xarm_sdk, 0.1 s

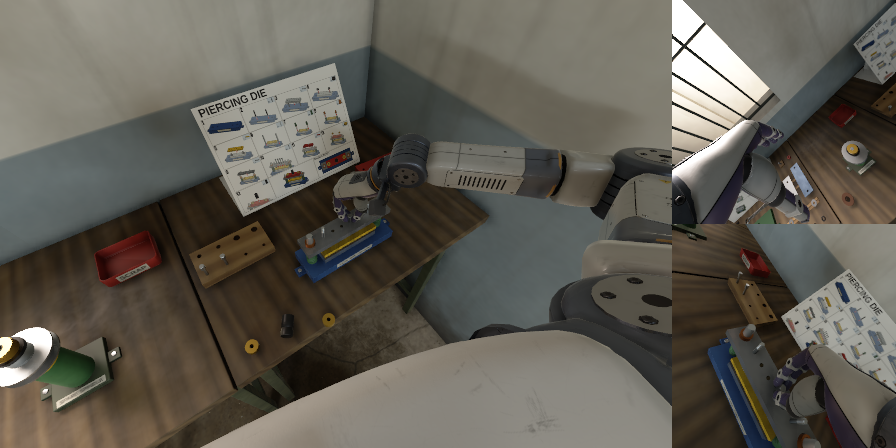R 493 -235 974, 0 -3 -100, 77 64 -2, 4, tips 15 37 124, 24 55 125, 6 56 126, -10 43 57, -22 41 53. L 358 514 1380, 0 0 -100, -100 0 0, 96, tips 15 12 123, 21 -106 124, 4 -106 125, -13 -107 122, -28 -104 102. Base. Head -24 53. Camera 118 -30 1513, 55 -24 -80, -41 -91 0
right.set_servo_cartesian([493.0, -234.5, 973.9, -178.8, 1.4, 130.1])
right.set_gripper_position(31)
right.move_thumb(15.0, 36.9, 124.3)
right.move_index(23.7, 54.7, 124.9)
right.move_middle(6.3, 56.2, 126.0)
right.move_ring(-9.8, 42.8, 57.4)
right.move_little(-21.9, 41.4, 52.6)
left.set_servo_cartesian([357.6, 514.3, 1379.9, 180.0, 0.0, -90.0])
left.set_gripper_position(850)
left.move_thumb(15.0, 12.0, 123.1)
left.move_index(21.1, -105.7, 124.2)
left.move_middle(4.0, -106.2, 125.3)
left.move_ring(-12.5, -106.9, 121.5)
left.move_little(-28.1, -104.4, 102.2)
base.move(0.0, 0.0, 0.0)
head.move(-24.1, 53.3)

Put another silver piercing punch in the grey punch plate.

right.set_servo_cartesian([493.1, -234.4, 974.5, -178.8, 1.4, 130.1])
right.set_gripper_position(0)
right.move_thumb(14.9, 44.3, 122.5)
right.move_index(23.2, 52.5, 124.1)
right.move_middle(5.8, 51.2, 123.8)
right.move_ring(-9.9, 42.5, 57.6)
right.move_little(-21.5, 41.0, 52.9)
left.set_servo_cartesian([357.5, 514.5, 1379.8, 180.0, 0.0, -90.0])
